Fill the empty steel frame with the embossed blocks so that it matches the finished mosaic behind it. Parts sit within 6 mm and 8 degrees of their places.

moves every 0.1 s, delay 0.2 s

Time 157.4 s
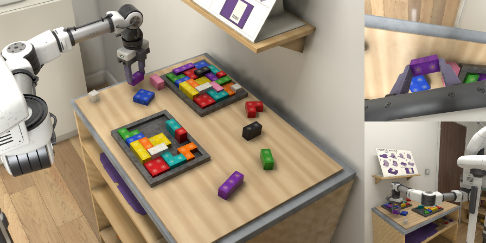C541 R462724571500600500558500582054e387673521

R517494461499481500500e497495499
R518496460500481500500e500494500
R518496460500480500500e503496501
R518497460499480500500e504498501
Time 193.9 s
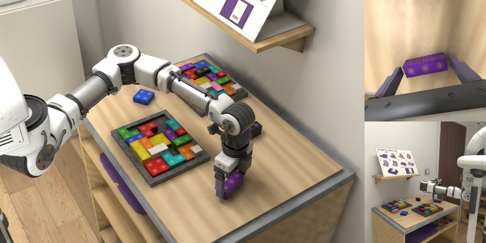C541 R534733455500600500564500577087e462672510

hold
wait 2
R498493502
R495486505500501500500
R488480511500502500500e486488507
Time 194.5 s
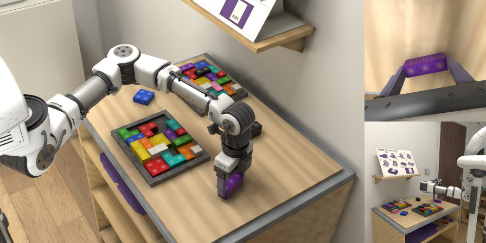C541 R534733455500600500564500577082e462671510

R480478517500503500500e476487512
R472478525500504500500e466489516
R467479530500504500500e458491518
R465481532500505501500e455492517
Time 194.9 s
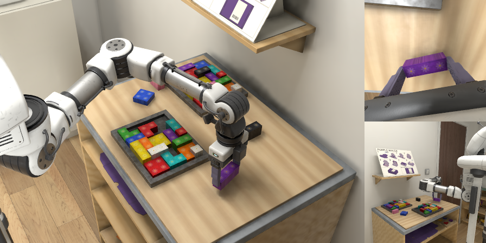C541 R528724461501600500567499575082e452666515

R464482532500505501500e455494514
R463487533500505501500e453497512
R462493534500505501500e449501511
R461496535500505500500e448505508
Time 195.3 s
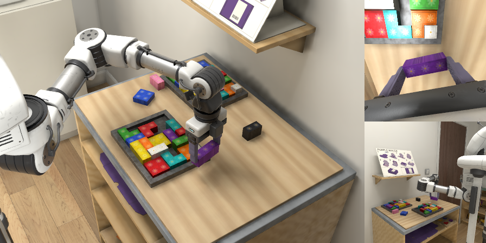C541 R513716475500600500572500570082e433664522

R461497535500505500500e448506505
R462498535500505501500e450506502
R462499534500505501500e450506499
R462501534500506500500e450509496
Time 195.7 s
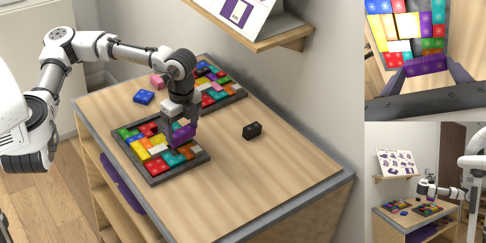C541 R497715490501600500577500564082e411666524

R461503535500506500500e451510493
R463507534500505501500e456509491
R465510531500504501500
R471512526501504500500
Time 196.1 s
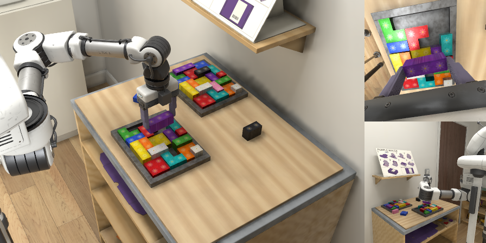C541 R480715504500600499582500557082e390670522

R477513521501503500500
R485513514500502500500
R492512507
R497507503
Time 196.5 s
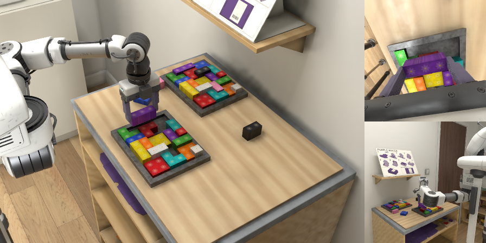C541 R469721515500600500585500553082e379676518

hold
R500500500
hold
hold
